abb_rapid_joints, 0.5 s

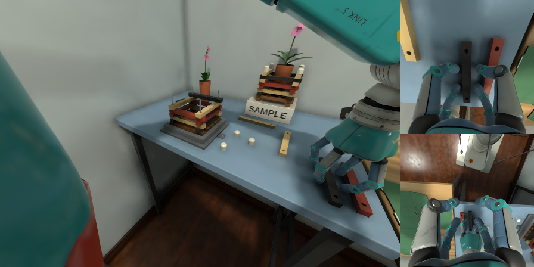R joints 110 38 -94 124 101 -66 44, 301 -59 164, 1 0 -100, 50 86 1, 44, tips 0 -28 123, 28 0 123, 0 29 123, -28 0 123. L joints 94 15 -104 70 -77 62 42, 472 2 17, 0 1 -100, 88 -48 0, 44, tips 0 29 123, 29 0 123, 0 -29 123, -29 0 123. Torso joints 432. Base. Head 45 33. Camera 140 63 245, 59 59 -54, 71 -71 0
T_ROB_R: MoveAbsJ [110.1,38.0,-93.6,124.5,101.4,-66.0,44.2], vmax, fine, tool0;
T_ROB_R: g_MoveTo 43.5;
T_ROB_R: Set_thumb [0.0,-28.3,123.3];
T_ROB_R: Set_index [28.2,0.0,122.7];
T_ROB_R: Set_middle [0.0,28.6,123.1];
T_ROB_R: Set_ring [-28.3,0.0,123.0];
T_ROB_L: MoveAbsJ [94.2,14.6,-104.1,70.3,-76.9,61.5,41.7], vmax, fine, tool0;
T_ROB_L: g_MoveTo 44.0;
T_ROB_L: Set_thumb [0.0,28.7,122.9];
T_ROB_L: Set_index [28.6,0.0,122.9];
T_ROB_L: Set_middle [0.0,-28.7,122.9];
T_ROB_L: Set_ring [-29.1,0.0,123.1];
Set_torso [432.3];
Set_base [0.0,0.0,0.0];
Set_head [45.0,32.9];

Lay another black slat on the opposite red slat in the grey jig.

T_ROB_R: g_MoveTo 43.6;
T_ROB_R: Set_index [28.8,0.0,122.7];
T_ROB_R: Set_middle [0.0,28.9,123.2];
T_ROB_R: Set_ring [-28.6,0.0,123.1];
T_ROB_L: MoveAbsJ [94.0,14.6,-104.2,70.2,-77.0,61.4,41.6], vmax, fine, tool0;
T_ROB_L: g_MoveTo 21.7;
T_ROB_L: Set_thumb [0.0,19.2,122.0];
T_ROB_L: Set_index [17.2,0.0,121.2];
T_ROB_L: Set_middle [0.0,-17.3,121.2];
T_ROB_L: Set_ring [-17.6,0.0,121.4];
